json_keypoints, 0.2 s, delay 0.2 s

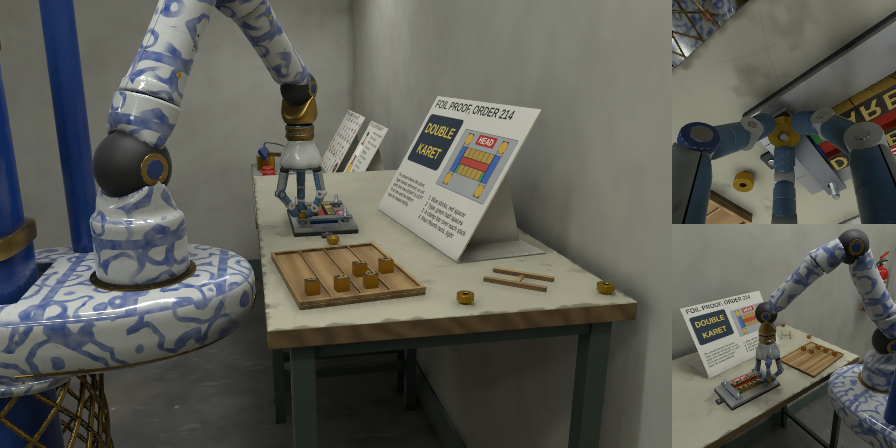R 335 315 48, -1 0 -100, 91 42 -1, 18, tips 0 -17 146, 15 7 145, -15 9 146. Base. Camera 236 -938 359, 13 96 -26, 99 -14 -2
{"arm": {"points": [335.9, 315.3, 168.0, 318.0, 306.8, 48.1, 352.2, 322.8, 47.8], "thumb": [0.0, -16.5, 145.6], "index": [15.2, 6.7, 145.4], "middle": [-14.9, 9.2, 146.3]}, "base": [0.0, 0.0, 0.000]}

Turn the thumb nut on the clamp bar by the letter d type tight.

{"arm": {"points": [336.4, 314.4, 169.8, 324.4, 312.8, 49.8, 346.9, 315.8, 49.7], "thumb": [0.0, 5.6, 133.0], "index": [-14.8, -2.2, 125.5], "middle": [13.6, -11.2, 124.2]}, "base": [-0.1, 0.0, 0.000]}
